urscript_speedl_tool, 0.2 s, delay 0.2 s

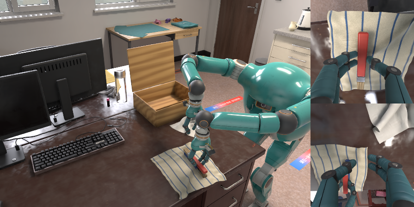R 190 709 947, -1 100 0, 83 0 56, 27, tips 0 -23 146, 12 21 147, -12 21 146. L 200 768 784, -1 100 0, -90 -1 -43, 19, tips 0 18 145, 12 -18 146, -12 -18 146. Base. Camera 810, 0 51 86, 100 -1 0

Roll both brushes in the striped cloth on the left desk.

speedl(in_tool([0.000, 0.000, 0.000, 0.00, 0.00, 0.00]), a=5) # right
rq_move(200) # right
set_thumb([0.000, 0.000, 0.000]) # right
set_index([0.000, 0.000, 0.000]) # right
set_middle([0.000, 0.000, 0.000]) # right
speedl(in_tool([0.000, 0.001, 0.017, 0.00, 0.00, 0.00]), a=5) # left
rq_move(247) # left
set_thumb([0.000, 0.000, 0.000]) # left
set_index([0.000, 0.000, 0.000]) # left
set_middle([0.000, 0.000, 0.000]) # left
set_base([0.000, 0.000, 0.00])
